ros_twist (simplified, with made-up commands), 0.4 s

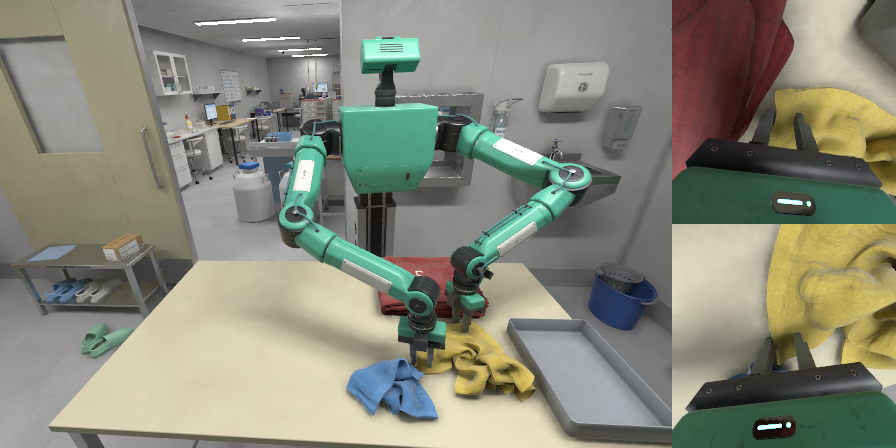R 639 -7 14, 2 7 -100, 39 92 7, 29. L 521 148 15, 6 1 -100, 97 24 6, 31. Base. Camera 1200 -241 679, -91 4 -42, 6 100 -4

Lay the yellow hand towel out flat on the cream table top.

right_twist: {linear: {x: 0.005, y: 0.012, z: 0.001}, angular: {x: 0.05, y: -0.03, z: 0.00}}
right_gripper: {position: 0.020}
left_twist: {linear: {x: 0.012, y: 0.002, z: 0.000}, angular: {x: 0.02, y: -0.05, z: 0.00}}
left_gripper: {position: 0.021}
cmd_vel: {linear: {x: 0.000, y: 0.000}, angular: {z: 0.000}}
